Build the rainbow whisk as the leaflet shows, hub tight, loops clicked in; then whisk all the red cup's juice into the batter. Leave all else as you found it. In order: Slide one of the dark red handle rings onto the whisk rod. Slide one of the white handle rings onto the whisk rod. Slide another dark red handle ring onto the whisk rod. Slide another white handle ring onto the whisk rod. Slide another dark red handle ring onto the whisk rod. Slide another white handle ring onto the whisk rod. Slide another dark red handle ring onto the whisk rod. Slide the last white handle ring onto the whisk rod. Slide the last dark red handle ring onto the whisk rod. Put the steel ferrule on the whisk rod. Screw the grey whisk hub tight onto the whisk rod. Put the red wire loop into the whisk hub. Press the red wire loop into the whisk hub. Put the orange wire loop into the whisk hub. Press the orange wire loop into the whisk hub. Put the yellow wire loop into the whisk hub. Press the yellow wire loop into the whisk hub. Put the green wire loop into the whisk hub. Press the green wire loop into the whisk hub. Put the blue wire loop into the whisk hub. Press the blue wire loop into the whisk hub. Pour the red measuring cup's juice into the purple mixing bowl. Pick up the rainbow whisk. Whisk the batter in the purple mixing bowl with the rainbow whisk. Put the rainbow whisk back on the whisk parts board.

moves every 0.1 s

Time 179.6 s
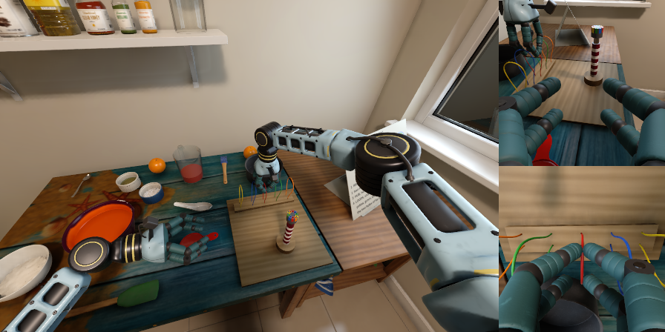C540 R516627374500600500402500478000t519493632i519509632m481508631r481482631e562554315 L469612315590525535536500407040t518528631i519472631m481472631r481528631e396606223

Rt500504498i500495497m500497498r500504499
Rt500505498i500494497m500497498r500505499
Rt500506498
Rt500505498
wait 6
R501498499
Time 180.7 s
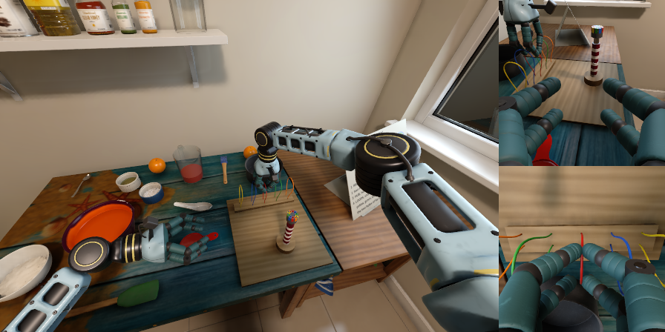C540 R516628374500600500402500478000t519493631i519508631m481507631r481487630e562554315 L469612315590525535536500407040t518528631i519472631m481472631r481528631e396606223

R501492500
R501483500
R501472498
R501461496m500497499e505480498
R502447494500499500500e507472496
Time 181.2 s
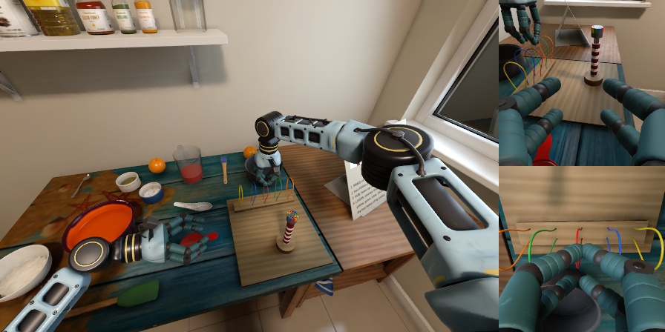C540 R516617374500600500402500478000t519495631i519507631m481504629r481487630e564549315 L469612315590525535536500407040t518528631i519472631m481472631r481528631e396606223

R503435493e507467494
R504427491i500495498
R504424488499501500500
R507428479499505500500
R512436468499510500500e523471486
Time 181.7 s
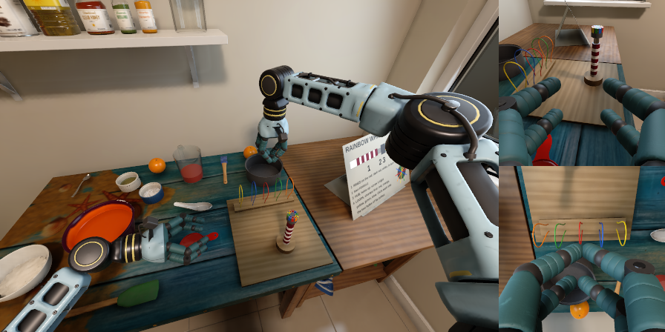C540 R517588370500600500402500480000t519495631i519507631m481503629r481487630e569535312 L469612315590525535536500407040t518528631i519472631m481472631r481528631e396606223

R518454454500515500500e538475481
R522472443499520500500e546482477
R524488437499523500500t500503499i500496498e548490476
R523497438498523500500e545496476
R519501448498520500500
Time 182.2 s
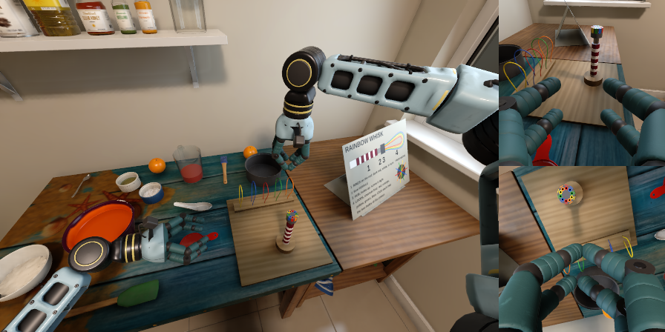C540 R527576344500600501401500512000t519495631i519507631m481503629r481487630e588527302 L469612316590525535536500407040t518528631i519472631m481472631r481528631e396606223

R514502460498515500500
R508502476499509500500
Rt500502499
hold
hold
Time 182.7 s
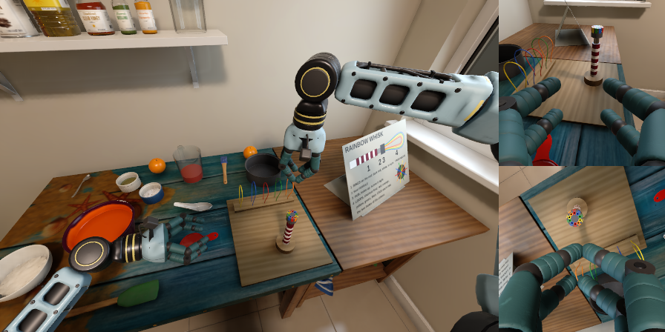C540 R530577336500600501402499522000t519494631i519507631m481503629r481487630e596528297 L469612316590526535536500407040t518528631i519472631m481472631r481528631e396606223

R502501492498500502500
R503502486497500505500
R504502482496500506500
R505502482496500506500
R503501488
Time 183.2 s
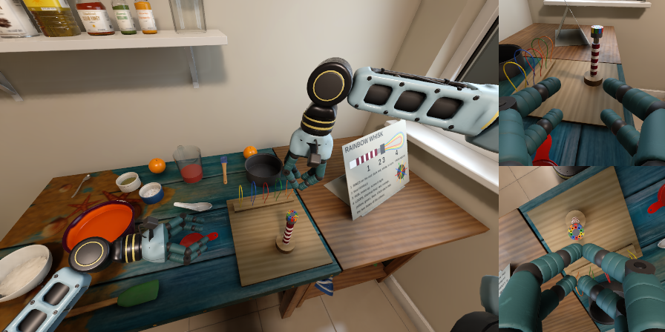C540 R531578330493600496403494522000t519494631i519507631m481503629r481487630e600531295 L469612316590526535536500407040t518528631i519472631m481472631r481528631e396606223

hold
R500500498
hold
Ri500497499
R500500500t500502499
R498505506500498500500t500497499i500502499m500505500r500498500
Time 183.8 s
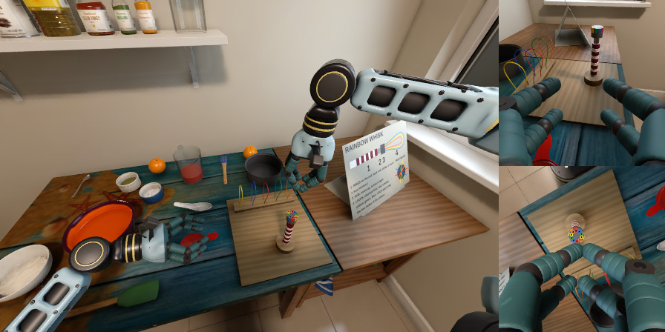C540 R531578330492600495403493522000t519494631i519507631m481503629r481487630e601532294 L469612316590526535536500407040t518528631i519472631m481472631r481528631e396606223

R495512516501496500500t500487500i500511500m500513502r500494501
R491522528501492499500t500482500i500517500m500518502r500491501e482501515
R488530538501490498500i500515501m500515502r500492501e474503521
R486536544502488498500i500509500m500510500e469506524
R485539547503487498500i500503500
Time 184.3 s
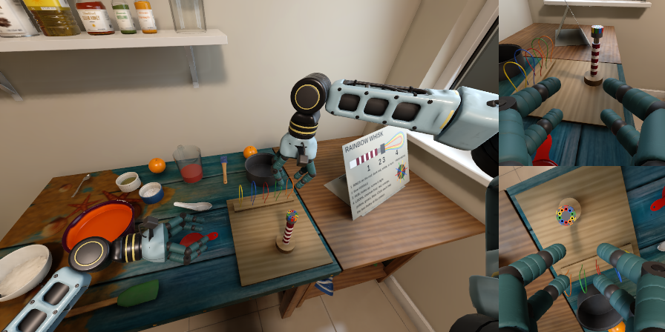C540 R527588343494600495401495511030t519477631i519523631m481521631r481478631e593532301 L469612316590526535537500407040t518528631i519472631m481472631r481528631e396606223

R485540548503487498500
R485541549503487498500
R485541549504487499500t500501500
R485541548504487499500i500499500e455523520
R487541543504487499500e456524516
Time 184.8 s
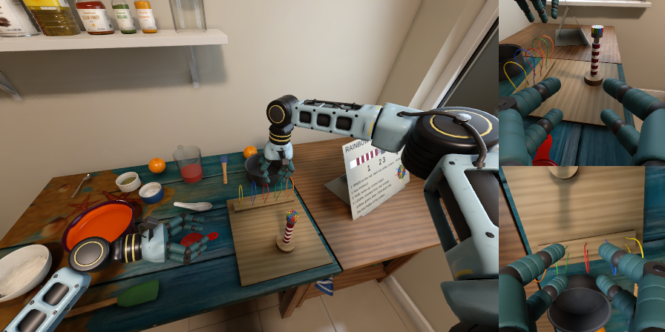C540 R521606365498600497400498491031t519476631i519524631m481523631r481477631e575541312 L469612315590526535537500407040t518528631i519472631m481472631r481528631e396606223

R489541534503489499500e459525512
R493536521503492499500
R497529509503495500500
R500518502502497500500
hold
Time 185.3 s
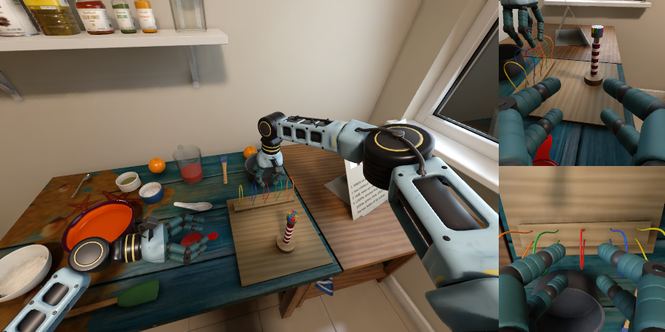C540 R518620374499600499402499479030t519477631i519523631m481523631r481477631e564549315 L469612315590526535536500407040t518528631i519472631m481472631r481528631e396606223

hold
hold
R500506500500499503500t500504500i500495500m500496500r500505500
R500512500500499505500
R501516500500499506500t500504500m500496500r500505500
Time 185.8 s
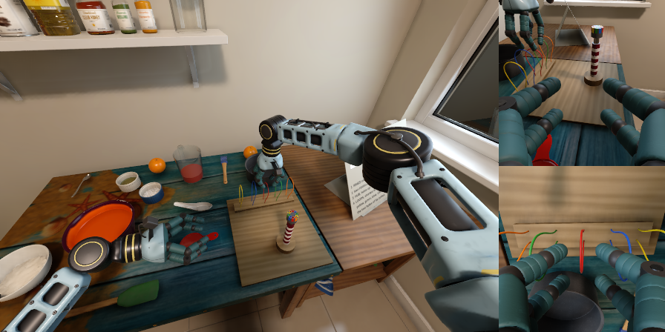C540 R518623375497600499403497478024t519480631i519520631m481521631r481480631e565551315 L469612315590525535536500407040t518528631i519472631m481472631r481528631e396606223

R501516499t500504500i500495500m500496500r500505500
R500510499500500502500t500504500m500496500r500505500
Rt500504500i500496500m500496500r500505500
Rt500504500i500496500m500496500r500505500
Rt500504500i500496500m500496500r500505500
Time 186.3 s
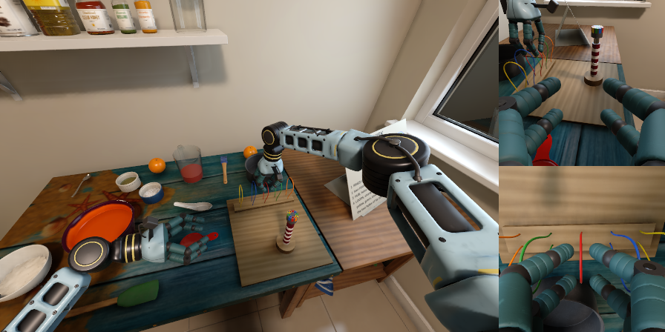C540 R517627375493600499403493478013t519485631i519514631m481516631r481487631e566554315 L469612315590525535536500407040t518528631i519472631m481472631r481528631e396606223

Rt500504500i500496500m500496500r500505500
Rt500504500i500496500m500496500r500505500
Rt500504500i500496500m500496500r500505500
Rt500504500i500496500m500496500r500505500
Rt500504500i500495500m500496500r500503500
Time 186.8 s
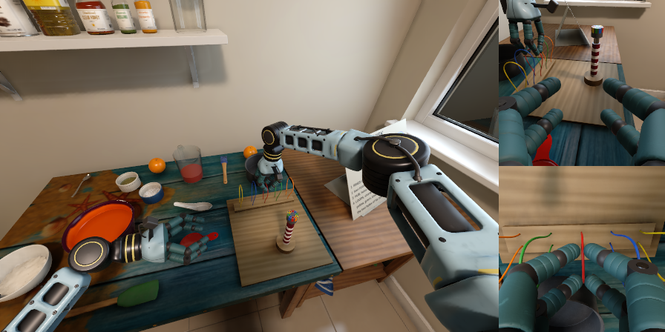C540 R517627375493600499403493478002t519492631i519509631m481510631r481493631e566554315 L469612315590526535536500407040t518528631i519472631m481472631r481528631e396606223

Rt500504500i500501500m500498500r500500499
R501500499t500501499i500496498m500496498r500505497
Rt500501499i500495497r500507497
Ri500494497m500496498
Ri500495498r500505498
hold
R501498499
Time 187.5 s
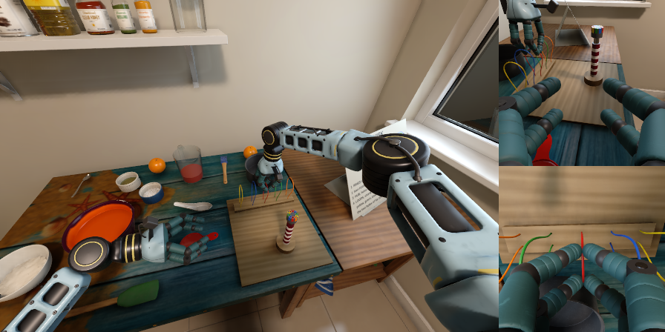C540 R518627375493600499403493478000t519493631i519508631m481509631r481494631e566554315 L469612315590525535536500407040t518528631i519472631m481472631r481528631e396606223

R501492499
R502483499
R502471498
R503460496499500499500t500502499i500496499e504480497
R502446494500500498500i500497499e504474497
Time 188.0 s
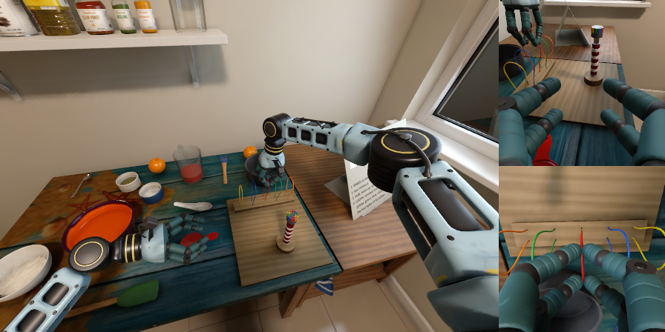C540 R518619374493600499403493478000t519493631i519508631m481509631r481494631e567549315 L469612315590525535536500407040t518528631i519472631m481472631r481528631e396606223

R502435492500500497500e503469495
R502427491500500497500e502467493
R503425488500501497500e501466492
R505428479500504497500
R509437467500508497500
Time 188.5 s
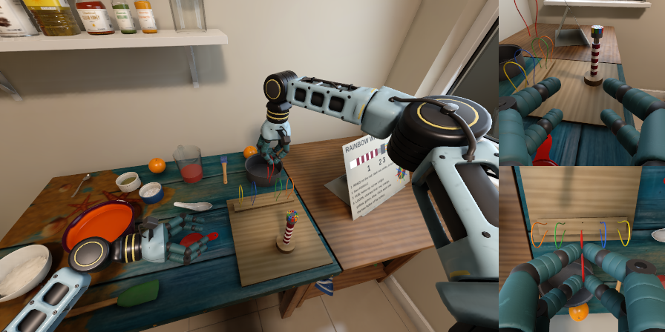C540 R519588370498600500402498479000t519493630i519508631m481509631r481494631e570535311 L469612315590525535536500407040t518528631i519472631m481472631r481528631e396606223

R515454453500514498500
R519472442500519498500e543482477
R521488436499521499500e546489475
R520497437498521500500e543496476
R517501448498518500500e534500480
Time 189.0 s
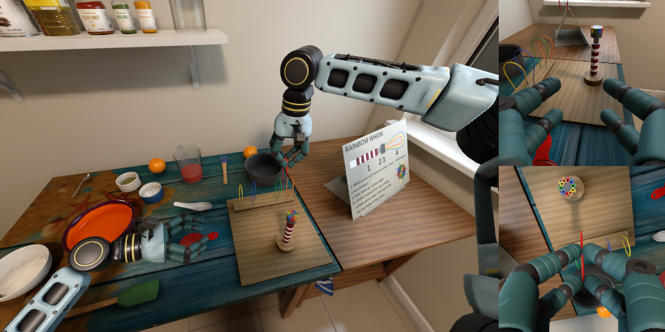C540 R526576346500600501400500506000t519493630i519508631m481509631r481494631e589527301 L469612315590525535536500407040t518528631i519472631m481472631r481528631e396606223

R512502461498514500500e524501485
R507502476
hold
R501501496499501500500
hold
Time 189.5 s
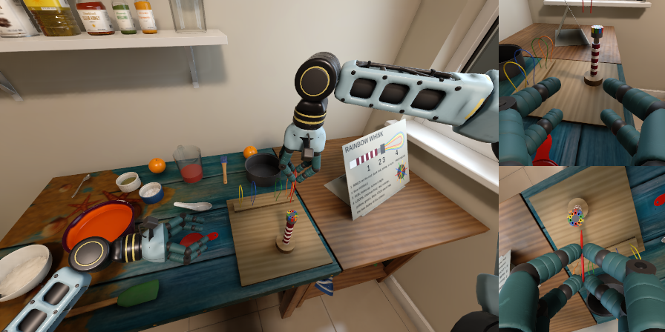C540 R530577336500600500402500518000t519493630i519508631m481509631r481494631e595528297 L469612316590526535536500407040t518528631i519472631m481472631r481528631e396606223

hold
R502500492
R504501485
R505502481
R505502481500500501500
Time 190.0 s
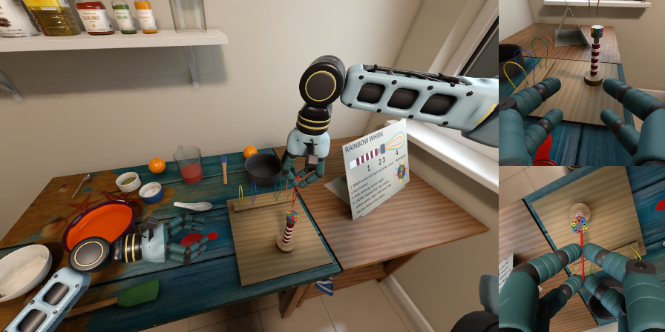C540 R531577332500600500402500518000t519493630i519508631m481509631r481494631e598528296 L469612315590526535536500407040t518528631i519472631m481472631r481528631e396606223

R504502487
hold
hold
hold
hold
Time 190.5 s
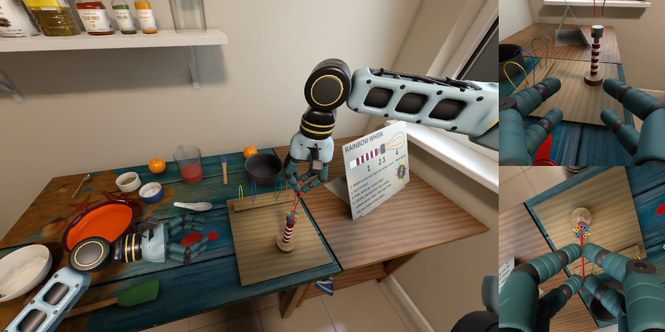C540 R531578330499600500402499518000t519493630i519508631m481509631r481494631e600529294 L469612316590526535536500407040t518528631i519472631m481472631r481528631e396606223

R500505498
R500511498
R500515498
R500514499
R500512499
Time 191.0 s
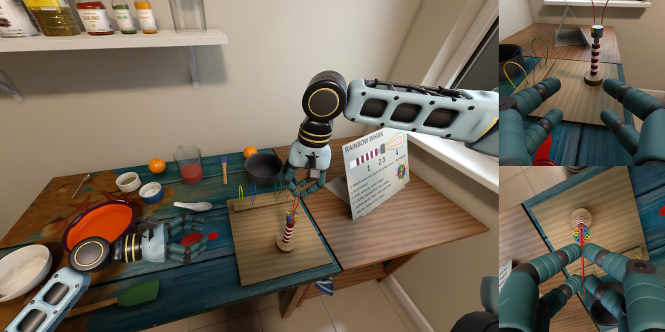C540 R531583329499600500402499518000t519493630i519508631m481509631r481494631e600531295 L469612316590526535536500407040t518528631i519472631m481472631r481528631e396606223

R500510499
hold
hold
hold
hold
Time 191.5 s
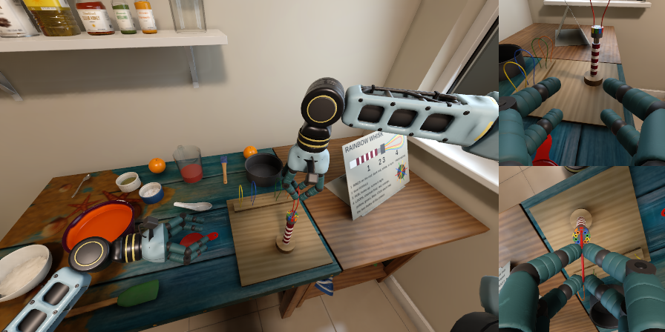C540 R531585329499600500402499518000t519493630i519508631m481509631r481494631e600532295 L469612316590526535536500407040t518528631i519472631m481472631r481528631e396606223

hold
hold
hold
hold
hold
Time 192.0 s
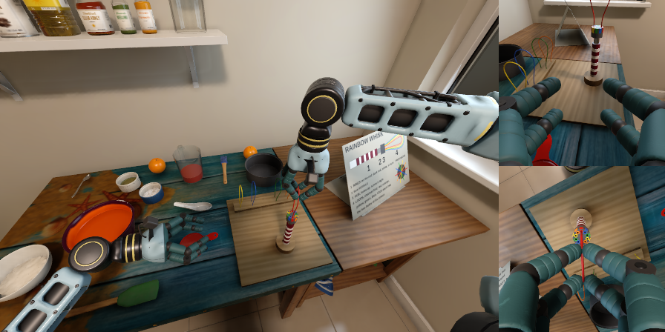C540 R531585329499600500402499518000t519493630i519508631m481509631r481494631e600532295 L469612316590526535536500407040t518528631i519472631m481472631r481528631e396606223

Rr500503499
Rt500501500i500499500m500498500r500501500
Rt500499500i500501500m500501500r500499500
R500499499t500497500i500503500m500503500r500497500
Rt500495500i500505500m500505500r500495500
Rt500486500i500514500m500514500r500484500
Rt500475500i500524500m500525500r500474500
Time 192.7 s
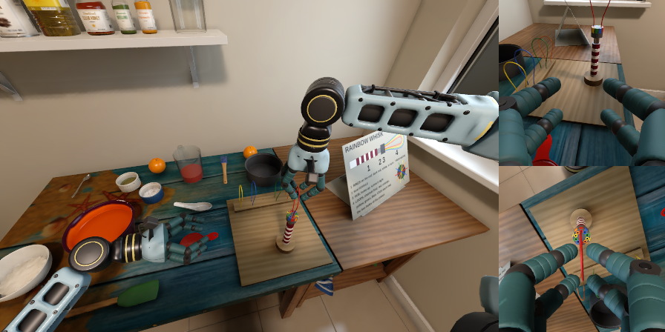C540 R531585329499600500402499518012t519486631i519514631m481515631r481488631e600532295 L469612316590526535536500407040t518528631i519472631m481472631r481528631e396606223

Rt500479500m500520500
hold
hold
hold
hold
hold
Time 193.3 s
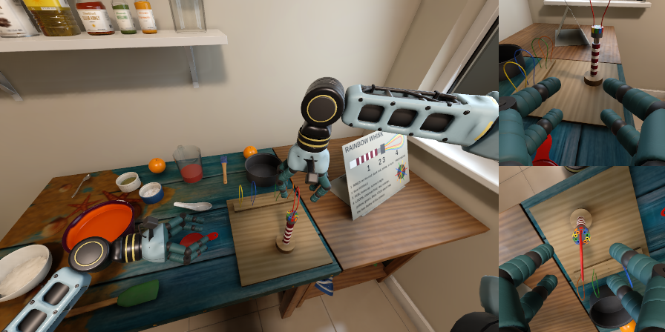C540 R531585329499600500402499518053t519465631i519535631m481535631r481465631e600532295 L469612316590526535536500407040t518528631i519472631m481472631r481528631e396606223

R500509499
R500521499e499503502
R500529499501487499500
R500530499501470499500
R500524499501453499500
